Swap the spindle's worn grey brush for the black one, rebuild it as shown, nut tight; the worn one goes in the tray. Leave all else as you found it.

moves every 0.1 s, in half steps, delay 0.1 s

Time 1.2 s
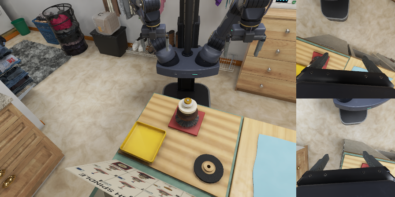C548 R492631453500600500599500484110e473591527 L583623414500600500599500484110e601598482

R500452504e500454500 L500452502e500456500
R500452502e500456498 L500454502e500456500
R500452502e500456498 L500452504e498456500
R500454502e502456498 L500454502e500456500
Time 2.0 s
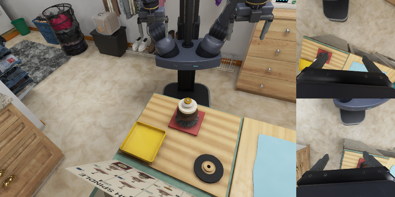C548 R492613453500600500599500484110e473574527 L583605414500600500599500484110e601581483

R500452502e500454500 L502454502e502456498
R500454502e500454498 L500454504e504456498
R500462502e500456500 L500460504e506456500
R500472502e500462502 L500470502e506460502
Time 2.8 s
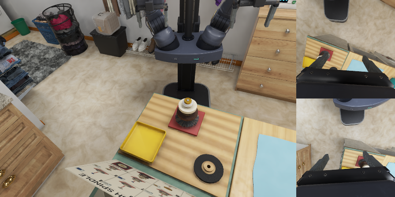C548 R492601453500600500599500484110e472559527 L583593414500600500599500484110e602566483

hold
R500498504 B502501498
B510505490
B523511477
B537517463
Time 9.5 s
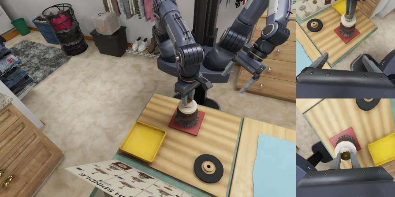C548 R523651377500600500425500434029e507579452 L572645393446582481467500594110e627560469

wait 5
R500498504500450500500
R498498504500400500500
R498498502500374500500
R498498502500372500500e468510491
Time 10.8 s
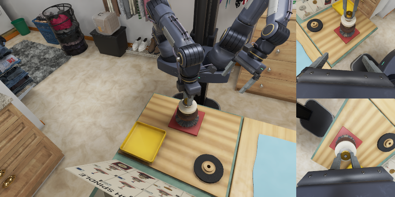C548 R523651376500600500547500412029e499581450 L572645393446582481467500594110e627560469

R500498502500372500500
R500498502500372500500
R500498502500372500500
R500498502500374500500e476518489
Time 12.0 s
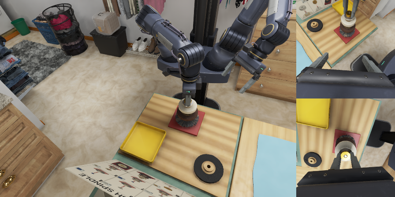C548 R524651376500600500505500600029e488588446 L572645393446582481467500594110e627561469

R500498504500376500500
R500498504500374500500
R500498504500374500500
R500498504500384500514
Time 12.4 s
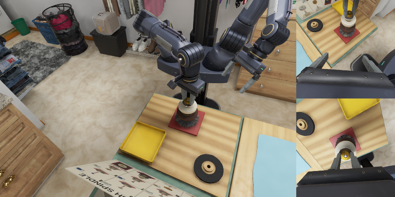C548 R524650377500600500425500566029e484592445 L572645393446582481467500594110e627561469

R500498504500424500512
hold
hold
hold
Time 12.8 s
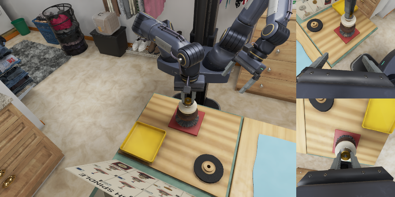C548 R524650377500600500401500515033e483593444 L572645393446582481467500594110e627561469

hold
R498498502500508500500
R498498502500550500500e502500498
R498498502500594500500
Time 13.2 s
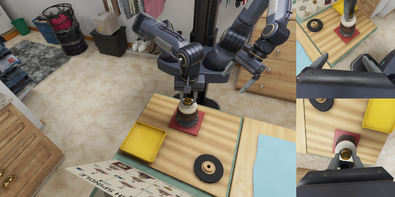C548 R524650377500600500402500517041e483593444 L572645393446582481467500594110e627561469

R498498502500620500500
R498498502500626500500
R500498502500628500500
R500498502500626500500
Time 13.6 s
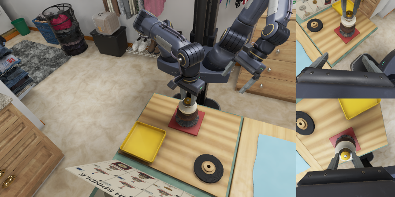C548 R524650377500600500450500587041e486590445 L572645393446582481467500594110e627560469

R500498502500624500500e512490504
R498498502500628500500
R498498504500626500500
R498498504500626500500
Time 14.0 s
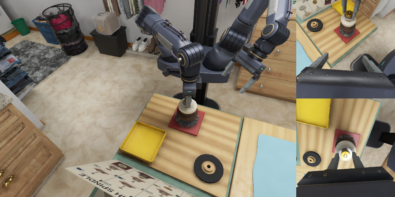C548 R523650376500600500536500593041e489587447 L572645393446582481467500594110e627560469

R500498504500628500500
R500500502500624500500
R500498502500626500500
R498498502500626500500
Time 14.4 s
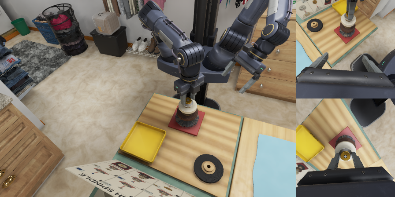C548 R524651377500600500595500530041e493584449 L572645393446582481467500594110e627560469

R498498502500624500500e516492505
R500498502500628500500
R500498504500628500500
R500498504500628500500
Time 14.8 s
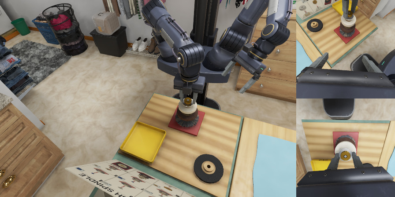C548 R524650376500600500589500455041e496583449 L572645393446582481467500594110e627560469

R498498504500624500500
R498498502500624500500
R500498502500624500500
R500500502500626500500e520496505
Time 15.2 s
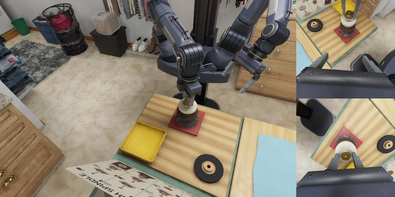C548 R523650377500600500520500402041e501580451 L572645393446582481467500594110e627560469

R500500504500626500500
R498500504500618500483
R500498502498574500500
R500498502500530500500
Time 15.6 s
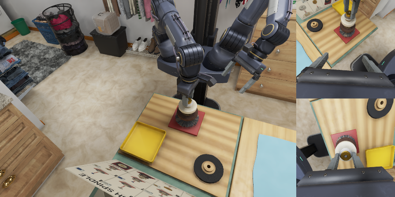C548 R524650377500600500432501427040e506579452 L572645393446582481467500594110e627560469

R500498504500506500500
R500498504500492500500
R500498504500448500500
R500498504500402500492
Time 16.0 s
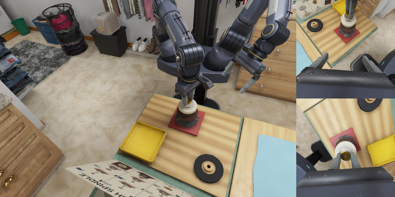C548 R524650376500600500429500430030e506579452 L572645393446582481467500594110e627560469

R500498504500378500500
R500498504500372500500
R500498504500372500500
R500498504500374498500
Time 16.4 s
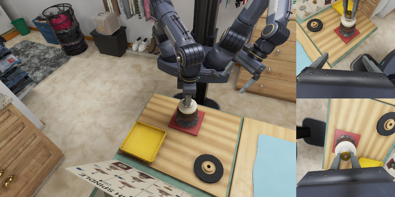C548 R524650376500600500509500400030e501580451 L572645393446582481467500594110e627560469

R500498504500374498500e468514491
R500498504500372500500
R500498502500374500500
R500498502500374500500
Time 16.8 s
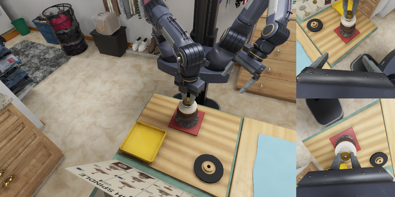C548 R524650377500600500583500445030e496582450 L572645393446582481467500594110e627561469

R500498502500372500500
R500498502500374500500
R500498502500372500500
R500498502500376498500
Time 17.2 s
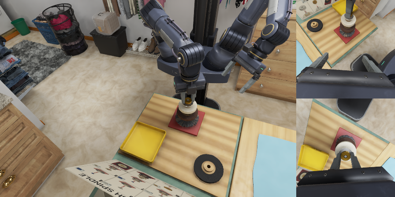C548 R523650377500600500595500532030e492585448 L572645393446582481467500594110e627561469

R500498502500376498500e476518489
R500498502500372500500
R500498504500372500504
R500498504500372500500
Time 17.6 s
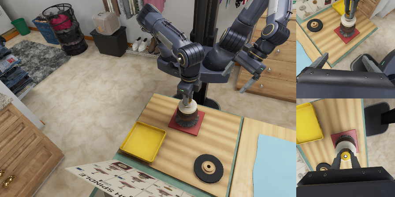C548 R524650376500600500546500589029e489587447 L572645393446582481467500594110e627560469

R500498504500372500500
R500498504500374500500
R500498504500372500500
R500498504500374500500e484522489
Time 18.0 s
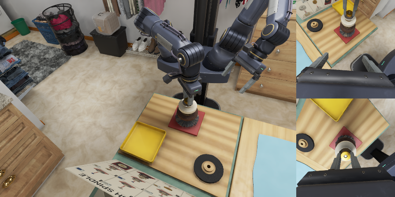C548 R524650377500600500447500585029e485591445 L572645393446582481467500594110e627560469

R500498504500374500500
R500498502500380500500
R500498502500424500500
R500498502500470500500
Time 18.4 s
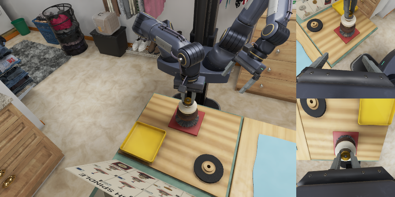C548 R523650377500600500403500525029e483594444 L572645393446582481467500594110e627561469

hold
hold
R500498504500500500514
R500498504500500500512
hold
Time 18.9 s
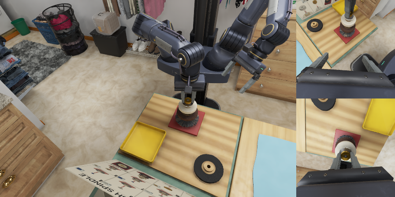C548 R523650377500600500401500511029e483594444 L572645393446582481467500594110e627561469

hold
hold
hold
R498498502500510500500
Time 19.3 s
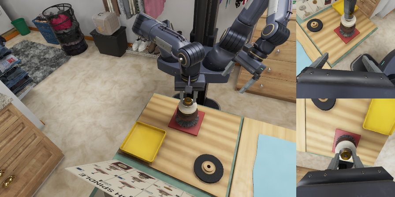C548 R524650377500600500401500511041e483594444 L572645393446582481467500594110e627561469

R498498502500550500500
R500498502500596500500
R500498502500622500500
R498500502500628500500e508488506
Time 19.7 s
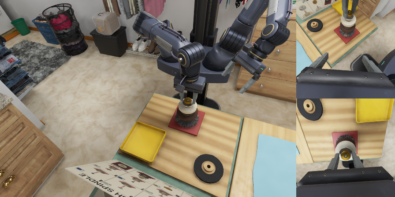C548 R524650377500600500422500562041e485592445 L572645393446582481467500594110e627561469

R498498502498628500500
R500498504500628500500
R500498504500628500500
R500498502500626500500
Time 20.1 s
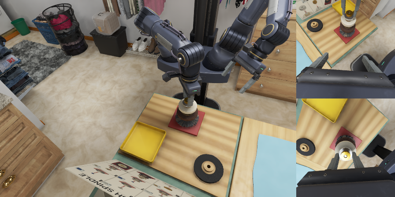C548 R524650377500600500490500599041e486589446 L572645393446582481467500594110e627560469

R498498504500626500500e512490506
R498498504500626500500
R498500502500626500500
R500498502500628500500
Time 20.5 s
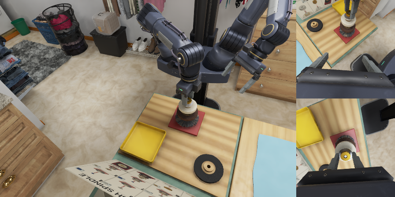C548 R523650377500600500571500570041e489587447 L572645393446582481467500594110e627561469

R500498504500626500500
R500498504500626500500
R500498502500628500500
R498498502500626500500
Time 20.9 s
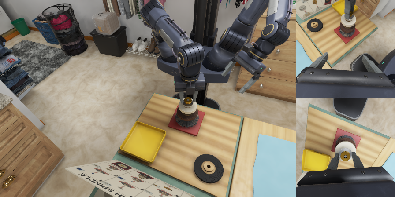C548 R524650377500600500599500488041e494584449 L572645393446582481467500594110e627561469

R498498502500628500500e516492505
R500498504500628500500
R500498502500626500500
R500498504500624500500
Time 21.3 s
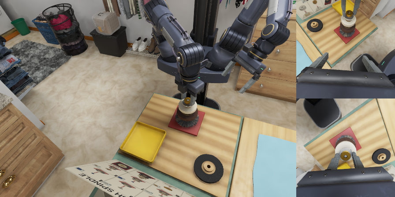C548 R524650377500600500552500415041e498582450 L572645393446582481467500594110e627560469

R498498504500628500500
R498500504500628500500
R500500502500626500500
R500498502500618500483
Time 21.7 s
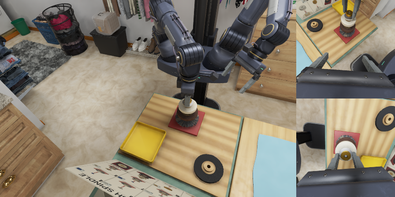C548 R524650377501600500455501411041e505579452 L572645393446582481467500594110e627560469

R500498502500576502500
R498498502500532502500
hold
hold
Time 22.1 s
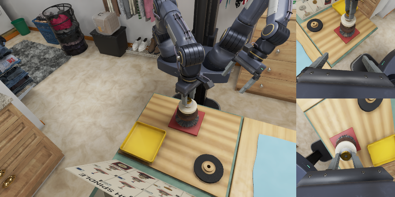C548 R524650376500600500427500431030e507579452 L572645393446582481467500594110e627560469

hold
R500498504498490500500
R500498504500450498492
R500498504500404498500e472506493
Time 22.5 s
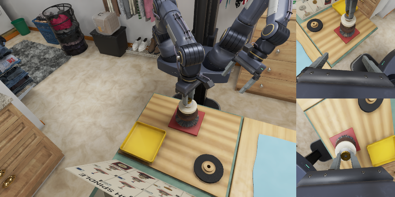C548 R524650376500600500437500422029e506579452 L572645393446582481467500594110e627560469

R500498504500378500504
R500498504500376500500
R500498504500374500500
R500498504500372500500
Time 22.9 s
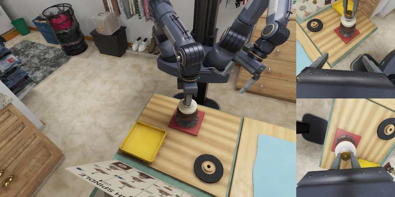C548 R524650377500600500519500402029e501580451 L572645393446582481467500594110e627560469

R500498504500372500500
R500498502500370500500
R500498502500372500500
R500498502500372500500e472518489
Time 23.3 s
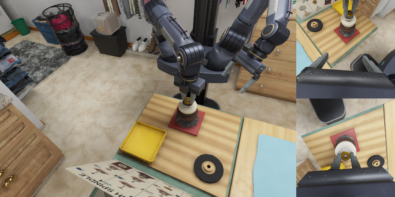C548 R524650377500600500589500455029e496582450 L572645393446582481467500594110e627560469

R500498502500374500500
R500498502500374500500
R500498502500374500500
R500498502500374500500
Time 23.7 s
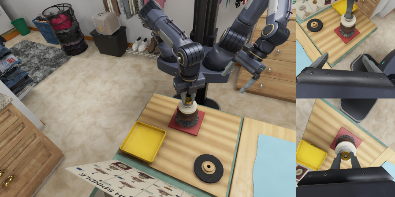C548 R523650377500600500591500542029e491585448 L572645393446582481467500594110e627561469

R500498502500374500500
R500498502500372500500
R500498502500372500500
R500498502500376500500
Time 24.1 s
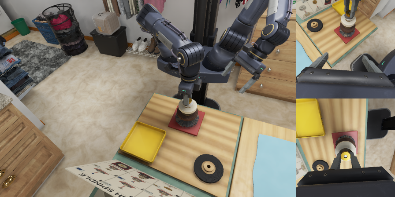C548 R523650377500600500524500597029e488588447 L572645393446582481467500594110e627561469

R500498504500372500500e480520489
R502498504500372500500
R502498504500370500500
R502498504500374500500
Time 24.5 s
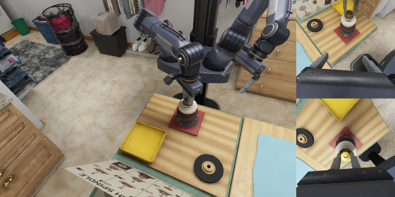C548 R523650376500600500448500586029e485591445 L572645393446582481467500594110e627560469

R500498504500372500500
R500498504500380498515
R500498504500424500512
hold
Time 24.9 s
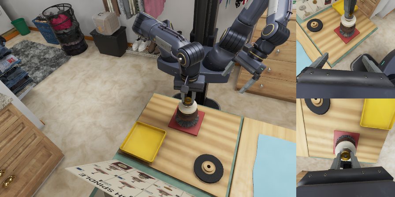C548 R523650376500600500401500514037e483594444 L572645393446582481467500594110e627560469

hold
R498500502500508498500
R498500502500550498500e500500500
R498498502500596500500
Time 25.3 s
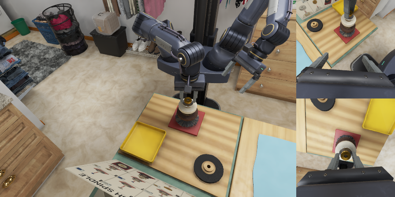C548 R523650376500600500403500525041e483594444 L572645393446582481467500594110e627560469

R500496504500620500500
R500498504500624500500 L500498504
R500500504500628500500
R500498502500628500500e514488505
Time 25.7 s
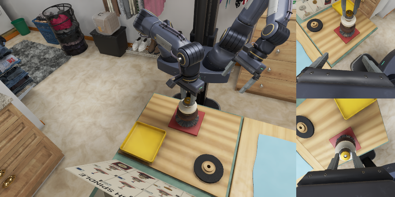C548 R524650377500600500457500590041e486590446 L572645393446582481467500594110e627561469

R500498502500628500500
R500498502500626500500
R498498504500626500500
R498498504500628500500
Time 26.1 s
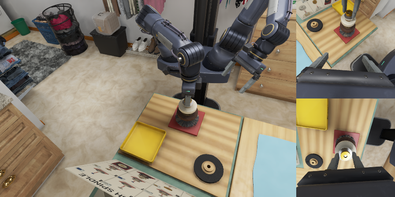C548 R524650377500600500534500594041e488588447 L572645393446582481467500594110e627561469

R500498502500626500500e514490505
R500498502500624500500
R498498502500624500500
R498498504500628500500
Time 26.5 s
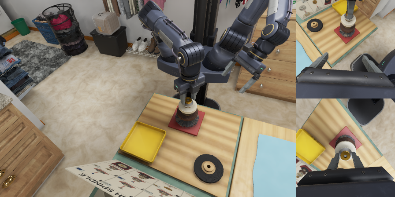C548 R524650377500600500597500522041e492584448 L572645393446582481467500594110e627560469

R500498504500628500500
R500498504500626500500
R500498502500626500500
R498498502500626500500
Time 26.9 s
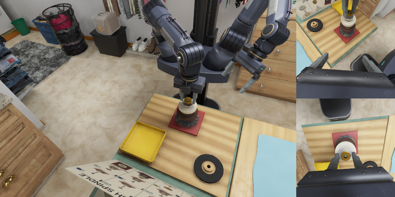C548 R524650377500600500577500436041e497582450 L572645393446582481467500594110e627560469

R498500502500626500500e516494505
R500498502498628500500
R500498504500626500500
R500498504500626500500
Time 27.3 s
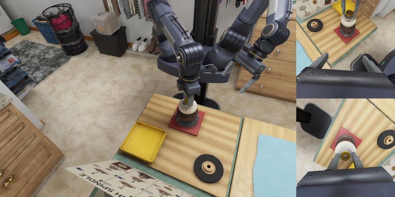C548 R524650377500600500497500400041e502580451 L572645393446582481467500594110e627560469

R498500502500624500500
R498500502500616500483
R500498502500578500500
R500498504498532500500
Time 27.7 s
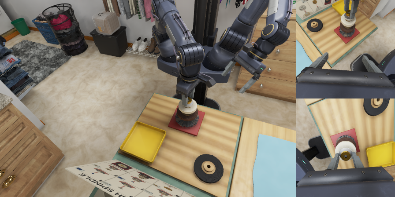C548 R524650376500600500429501429035e506579452 L572645393446582481467500594110e627560469

hold
hold
hold
R500498504500498500492
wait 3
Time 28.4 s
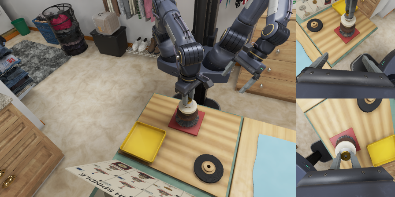C548 R524650376500600500428500431030e506579452 L572645393446582481467500594110e627560469

R500498504500450500500
R500498504500400500500
R500498504500374500500
R500498504500374500500e470512491
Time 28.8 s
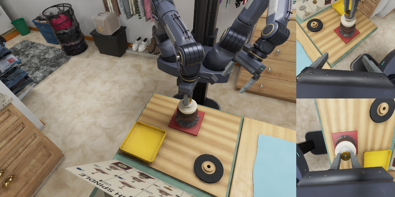C548 R524650376500600500475500403030e503579452 L572645393446582481467500594110e627560469

R498498504500374500500
R498498504500372500500
R498498504500372500500
R500498502500372500500
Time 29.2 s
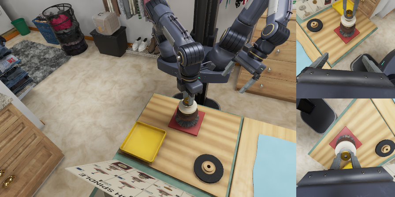C548 R524650377500600500561500421030e498581450 L572645393446582481467500594110e627561469

R500498502500374500500
R500498502500376500500
R500498502500374500500
R500498502500372500500e474518489
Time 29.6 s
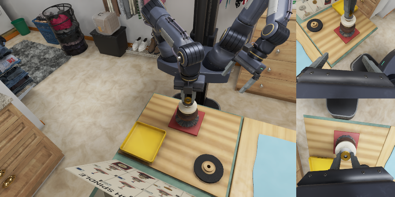C548 R524650377500600500599500487030e495583449 L572645393446582481467500594110e627561469

R500498502500374500500
R500498502500372498500
R500498502500372498500
R500498502500374500500
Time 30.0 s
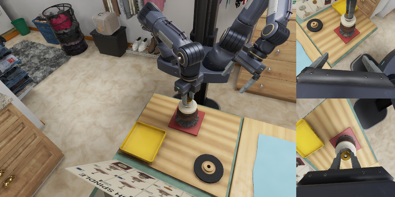C548 R523650377500600500572500569030e490586447 L572645393446582481467500594110e627561469

R500498502500372500500
R500498502500374500500
R500498504500374498500
R500498504500372498500e480520491
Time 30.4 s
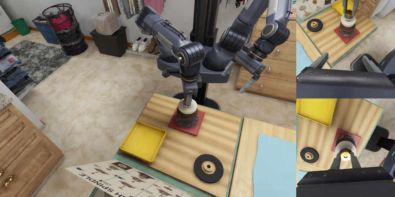C548 R523650376500600500479500598030e487589446 L572645393446582481467500594110e627561469

R500498504500374500500
R500498504500372500500
R500498504500374500500
R500498504500382500514
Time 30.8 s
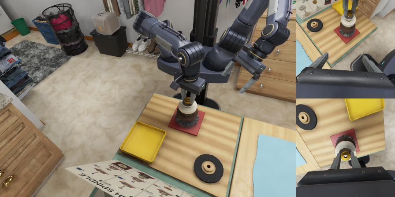C548 R523649376500600500410500544030e484593444 L572645393446582481467500594110e627561469

R500498504500424498511
R500498504500468498500
hold
R500498502500508500500
